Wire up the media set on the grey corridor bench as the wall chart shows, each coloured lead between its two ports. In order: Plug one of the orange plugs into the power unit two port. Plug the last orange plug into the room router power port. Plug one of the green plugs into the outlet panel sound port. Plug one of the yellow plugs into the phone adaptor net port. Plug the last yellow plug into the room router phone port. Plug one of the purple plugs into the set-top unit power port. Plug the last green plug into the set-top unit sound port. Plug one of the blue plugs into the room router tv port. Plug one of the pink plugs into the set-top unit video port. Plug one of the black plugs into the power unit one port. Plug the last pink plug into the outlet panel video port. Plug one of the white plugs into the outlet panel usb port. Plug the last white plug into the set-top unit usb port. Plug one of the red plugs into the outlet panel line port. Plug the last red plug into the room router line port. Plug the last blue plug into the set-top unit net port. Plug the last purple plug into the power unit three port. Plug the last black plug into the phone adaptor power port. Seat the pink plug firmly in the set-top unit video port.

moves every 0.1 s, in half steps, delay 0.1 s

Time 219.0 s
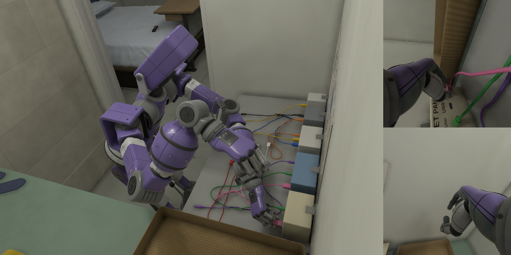C538 R518640376540589477554457428010t517529607i518565608m507543574r490541566e437666394 L536738402566567467540507592007t513469624i516441625m507455562r489457556e509691512

hold
hold
L506502499t503476491i504523490m500500501
L508502499t504464484i506533482
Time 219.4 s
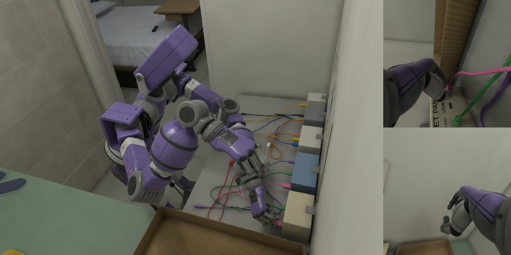C538 R518640376540589477554457428010t517529607i518565608m507543574r490541566e437666394 L536739402566567467540507592006t513469624i516440625m507455562r489457556e508691512

L511502500t505463482i507535480
L513502499t505462482
L516502497i507535480
L518502497
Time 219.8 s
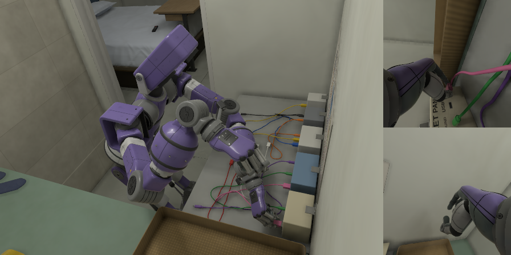C538 R518640376540589477554457428010t517529607i518565608m507543574r490541566e437666394 L537739402566567467540507592006t513469624i517441625m507455563r489457556e508691511

L519502498
L519502498
L523504499
L521504498
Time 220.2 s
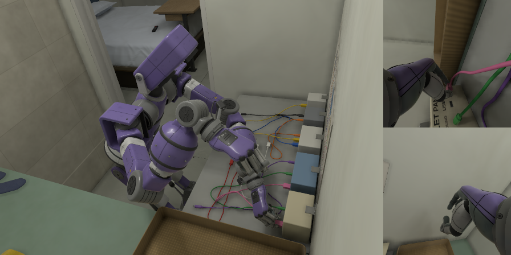C538 R518640376540589477554457428010t517529607i518565608m507543574r490541566e437666394 L538738401566567466540507591006t514468624i516441625m507455563r489457556e508690511

hold
hold
hold
L507504501
